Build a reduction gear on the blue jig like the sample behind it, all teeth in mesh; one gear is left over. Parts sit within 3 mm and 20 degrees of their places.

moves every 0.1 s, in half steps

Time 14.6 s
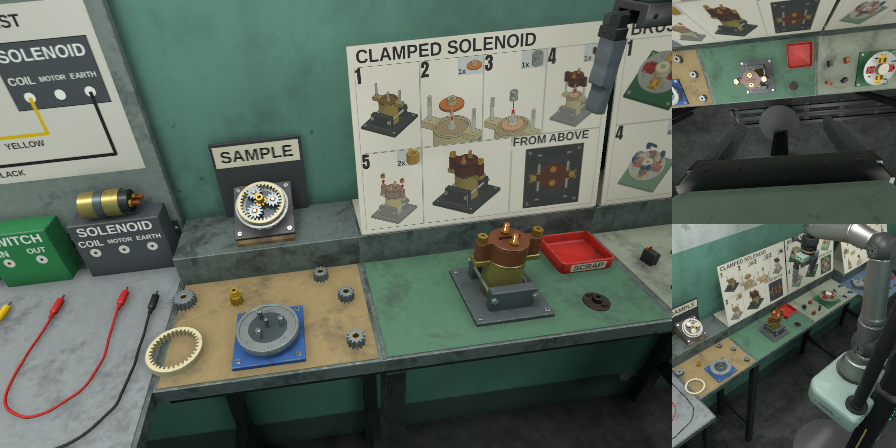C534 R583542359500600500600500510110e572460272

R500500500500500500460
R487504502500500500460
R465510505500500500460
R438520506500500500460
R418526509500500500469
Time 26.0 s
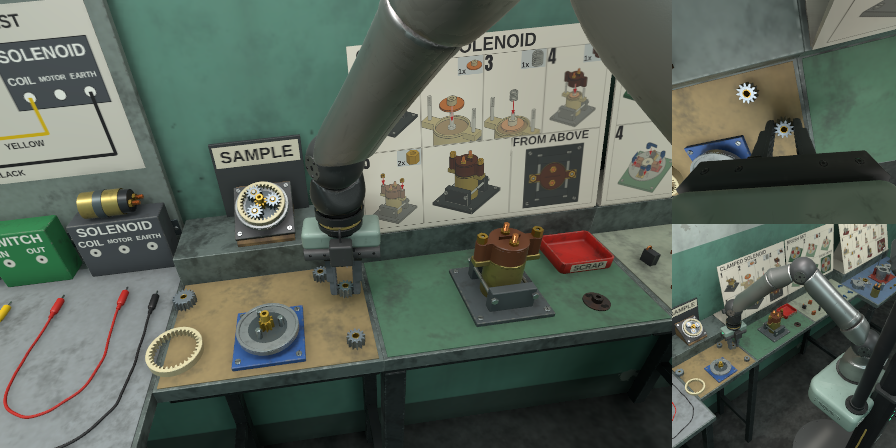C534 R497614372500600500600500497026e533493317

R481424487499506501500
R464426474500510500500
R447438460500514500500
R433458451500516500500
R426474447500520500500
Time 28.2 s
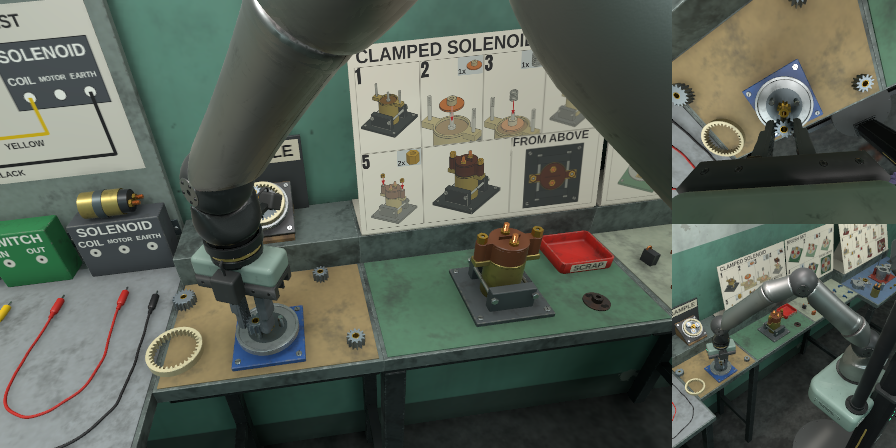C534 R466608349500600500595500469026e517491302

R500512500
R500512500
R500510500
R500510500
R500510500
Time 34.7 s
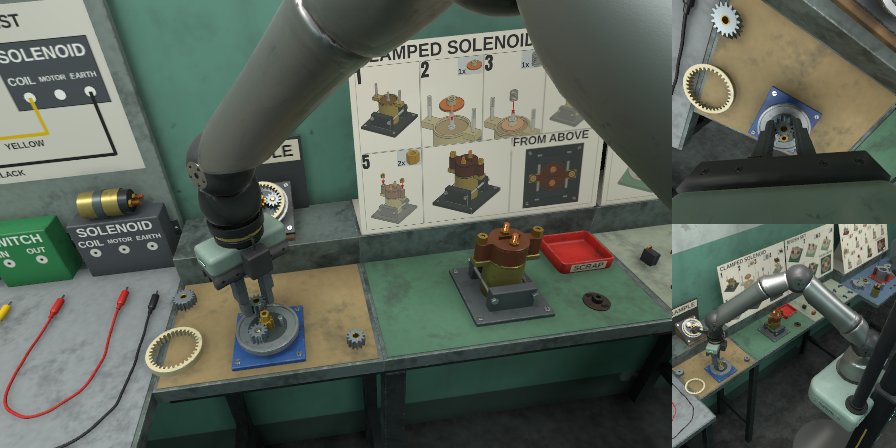C534 R465607357500600500576500565026e523496313

R501504501
R501508501
R500512500
R500512500
R500512500
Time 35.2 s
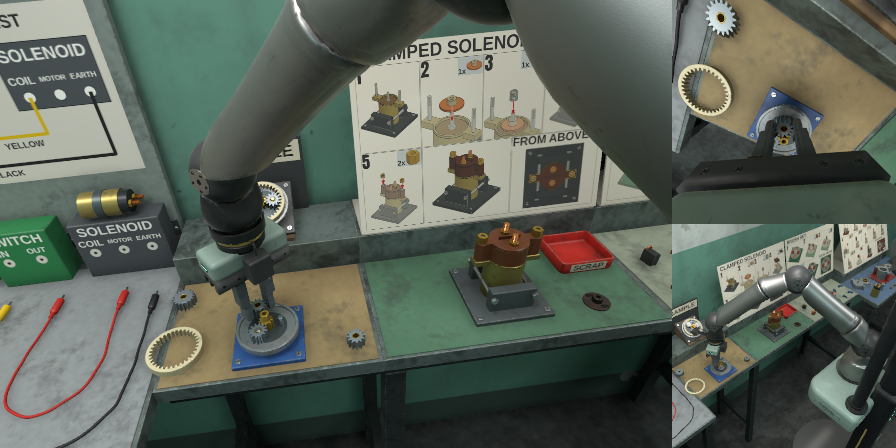C534 R465610358500600500576500564026e523497313

R500510500
R500510500
R500510500
R500510500
hold
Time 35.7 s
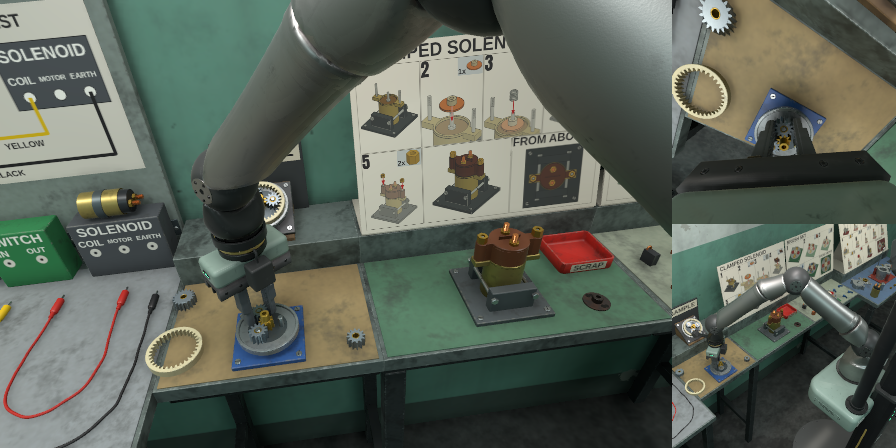C534 R465613358500600500576500564026e522499314

R500502500
hold
hold
R500500500500500500513
hold
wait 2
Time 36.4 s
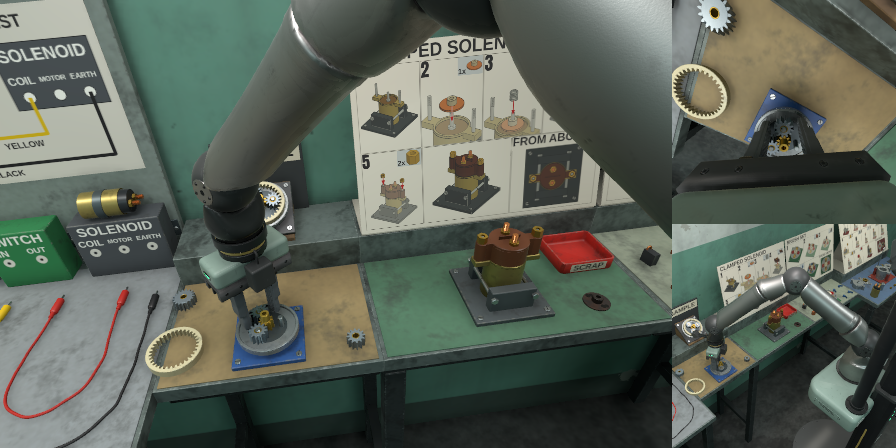C534 R465613358500600500576500564039e522499314

R501490499
R503468500
R514452497500492500500
R532444493500480500500
R548456488500472500500
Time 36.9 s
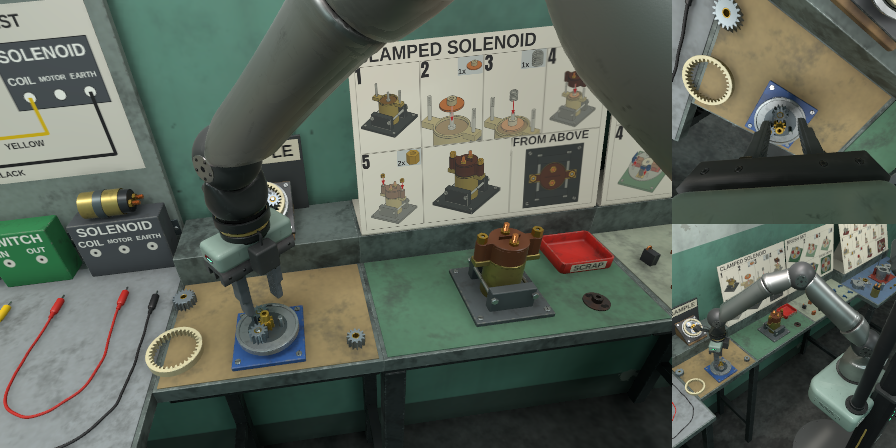C534 R467605357500600500573500568039e527492311

R556478485500468500500
R562496485499466499500
R562502485499466499500e548476502
R562504485500464500500
R562506485500464500500
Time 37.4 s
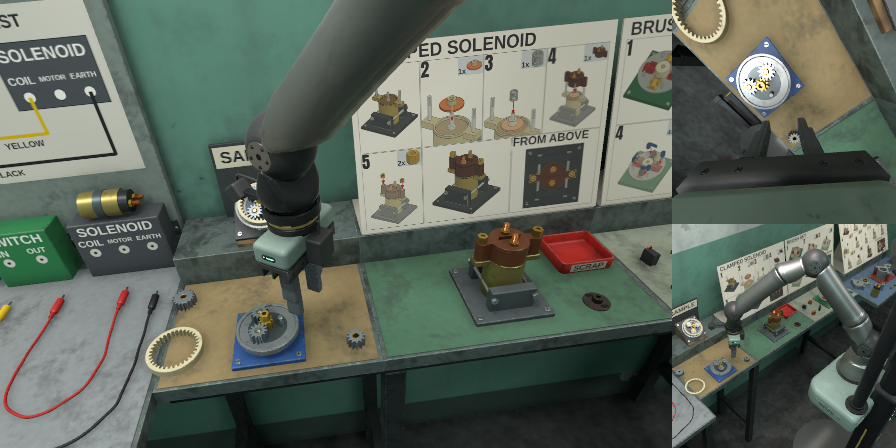C534 R486601353500600500545500589039e540484310

R559510485500466500500
R555516484500470500500
R547526487499474499500
R532536493499482499500
R520538497500490500500
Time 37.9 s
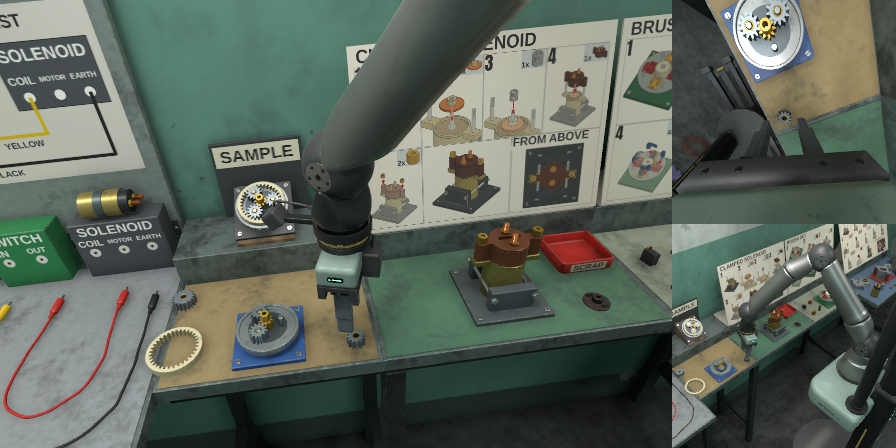C534 R498606349500600500521500598039e547482312

R508530497500496500500
R501520499
hold
hold
hold
hold
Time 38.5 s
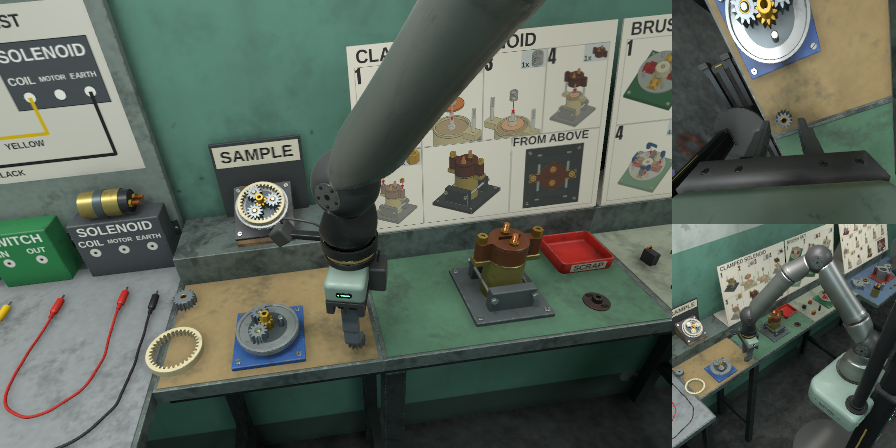C534 R500612349500600500518500598039e546484314

R500516500
R500532500
R500534500
R500524500
R501514499
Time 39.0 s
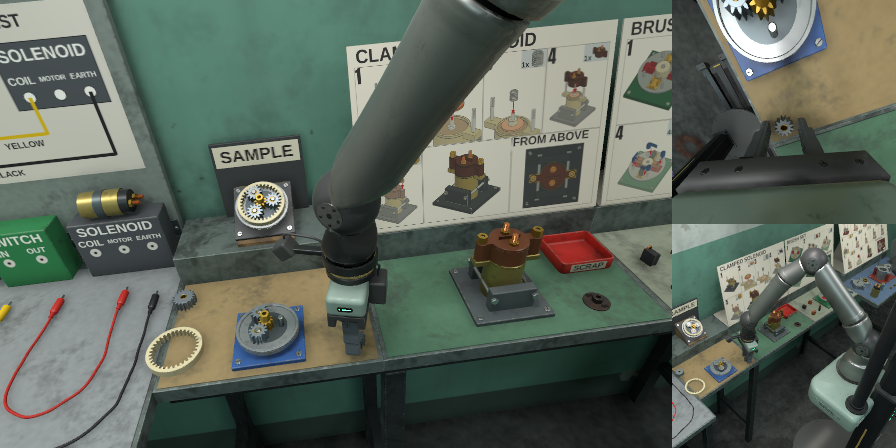C534 R500618349500600500518500598039e544487317

hold
hold
hold
R499500501500500500476
hold
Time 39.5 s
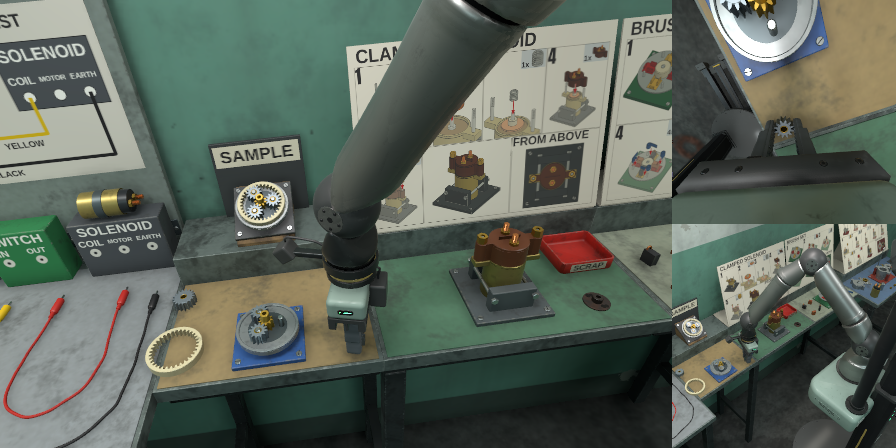C534 R500619349500600500518500598026e544488317

R500500500
hold
R496490501500498500500
R486472503500494500500
R465460507500484500500
R435456512500474500500
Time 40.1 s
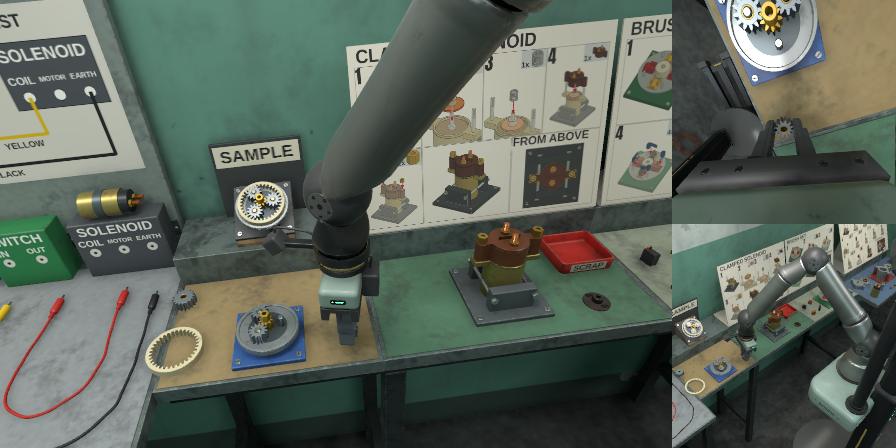C534 R496614350500600500512500599026e544486315

R421460515500468500500
R418464515500468500500
R428474514500472500500
R442486511500476500500
R459498508501482501500
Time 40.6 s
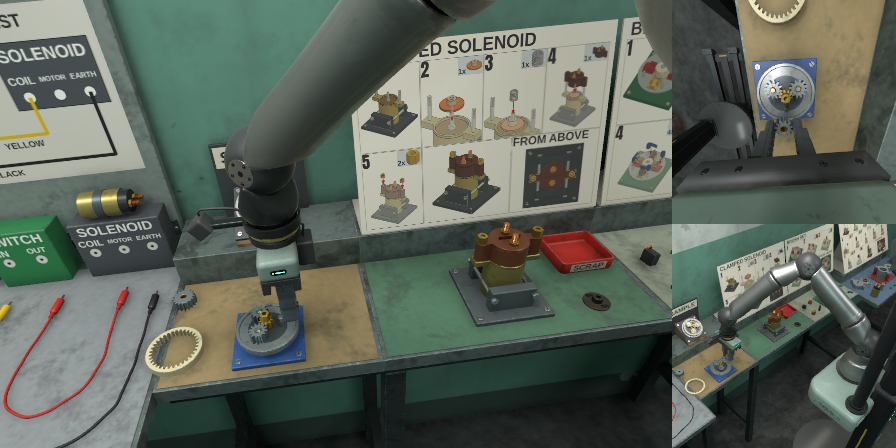C534 R478606353501600499486501599026e538491318

R479512504
R493514501
hold
R500502500
hold
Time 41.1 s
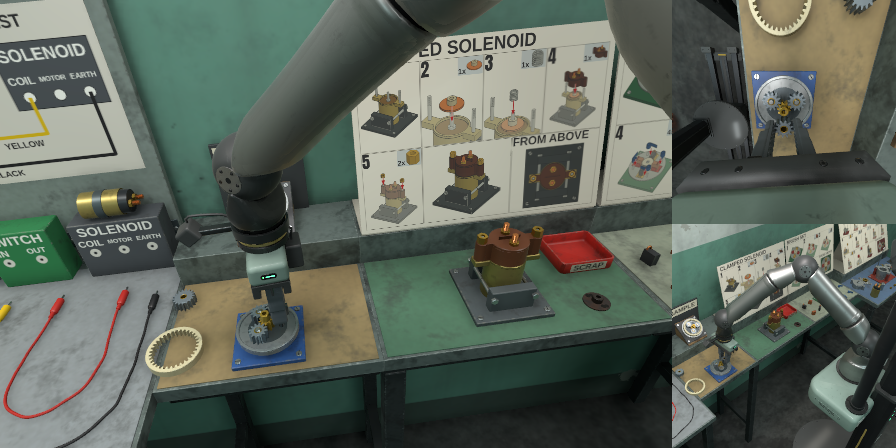C534 R473607354500600500481500598026e536493319

hold
hold
R500502500
R500504500
R500508500
R500510500
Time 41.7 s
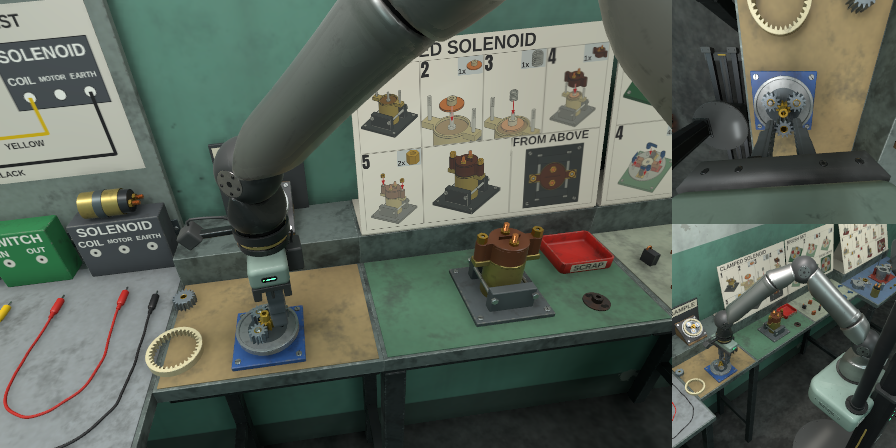C534 R473609354500600500481500598026e536494319

R500512500
R501512501
R501510501
R501510501
R501512501
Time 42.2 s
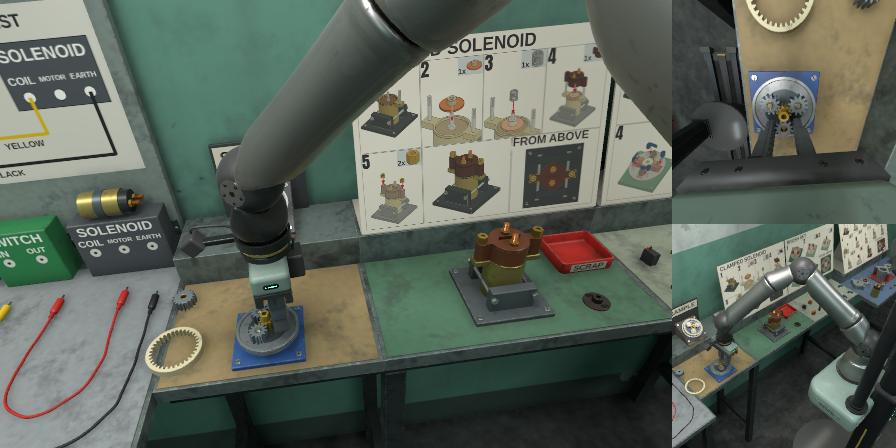C534 R473612354500600500481500598026e535496320

R501512501
hold
R501502501
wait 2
R501502501501500499540
R501502501501500499540
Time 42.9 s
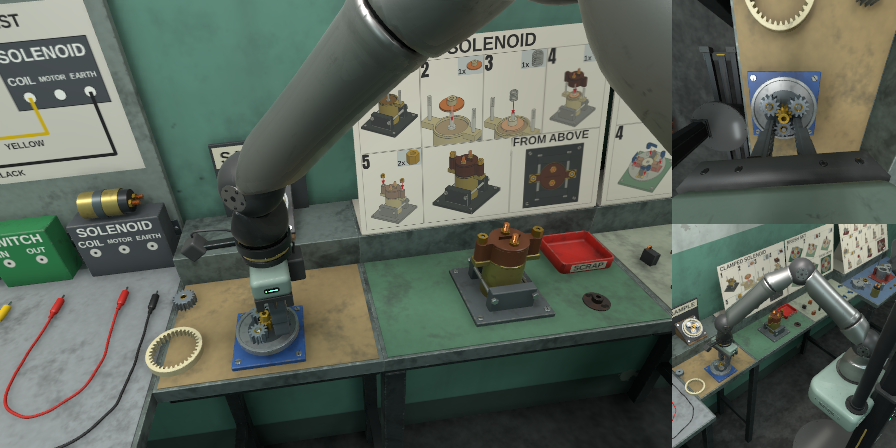C534 R474613354500600500481500598040e534496320

R500500500500500500540
R499500499500500500532
hold
hold
R499490499
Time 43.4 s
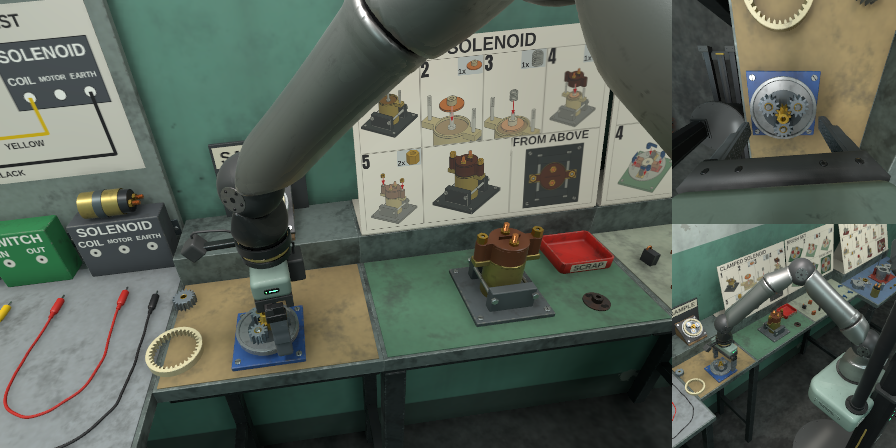C534 R473613354500600500481500598097e534496320

R493472499500502500500
R470466496500510500500
R435476492500522500500
R408490485500530500500
R398498484500532500500
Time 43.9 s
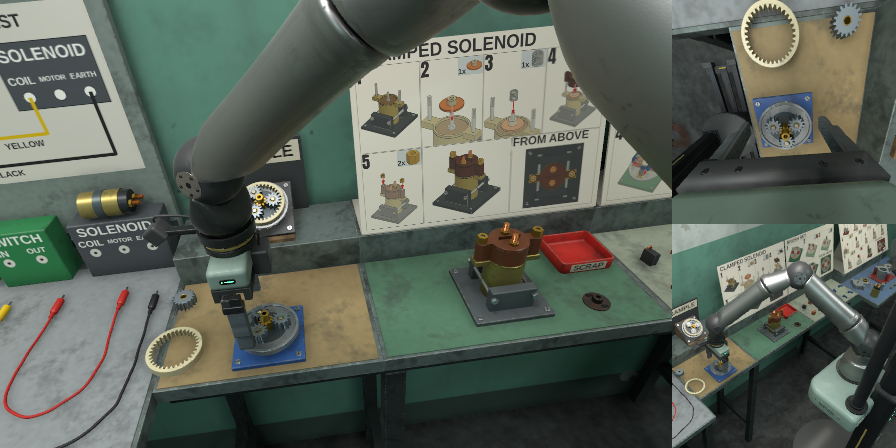C534 R460607352500600500495500600097e527498317

R399502486499532501500
R405504488499530501500
R416506488500526500500
R433514491501520501500
R456520493501514501500
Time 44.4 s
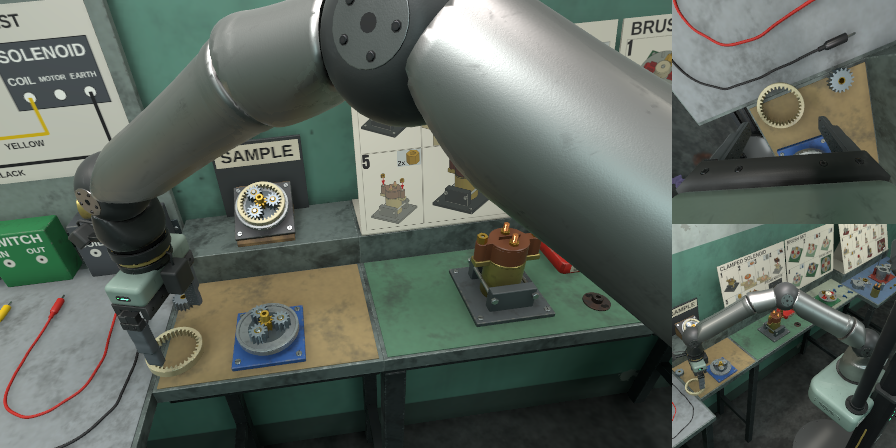C534 R436609349500600500522500598097e510511313

R482522499
R494516500
R500508500
R500502500
hold
hold
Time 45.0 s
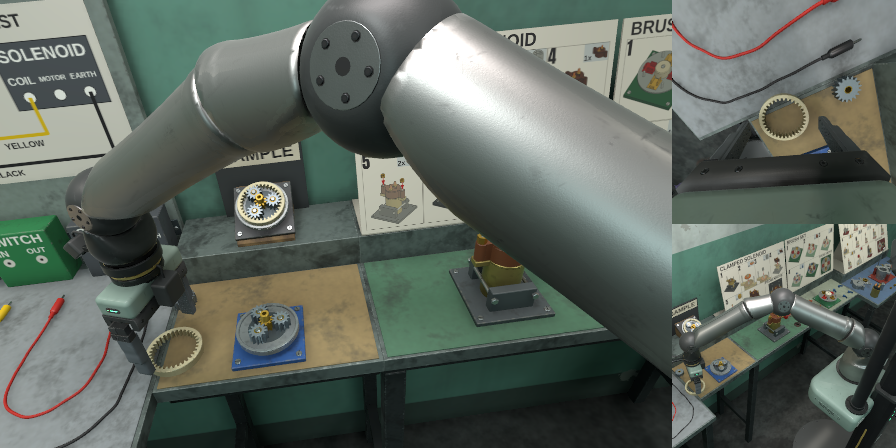C534 R434612349500600500525500597097e507515313

R500516500
R500530500
R500532500
R500522500
R500512500
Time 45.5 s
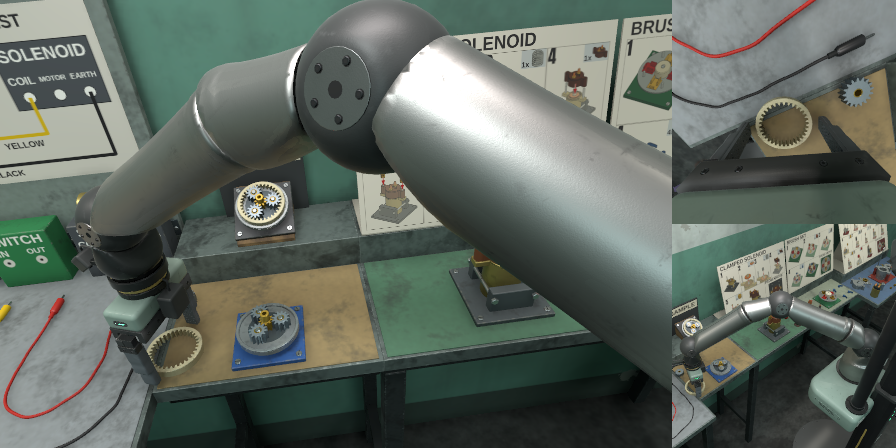C534 R434618348500600500524500597097e506518313

hold
hold
R500500500500500500472
hold
hold
